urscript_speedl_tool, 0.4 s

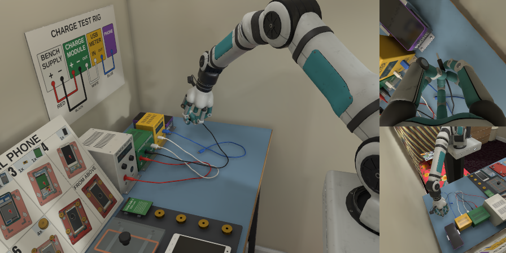R -13 585 1075, -30 94 16, 82 34 -46, 0, tips 0 -1 128, 15 -4 148, 9 9 132, -8 6 132, -18 -6 147. Base. Camera 647, -2 50 87, 100 4 0

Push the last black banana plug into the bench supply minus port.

speedl(in_tool([0.000, 0.000, 0.000, 0.00, 0.00, 0.00]), a=5)
rq_move(255)
set_thumb([0.000, 0.000, 0.000])
set_index([0.000, 0.000, 0.000])
set_middle([0.000, 0.000, 0.000])
set_ring([0.000, 0.000, 0.000])
set_little([0.000, 0.000, 0.000])
set_base([0.000, 0.000, 0.000])
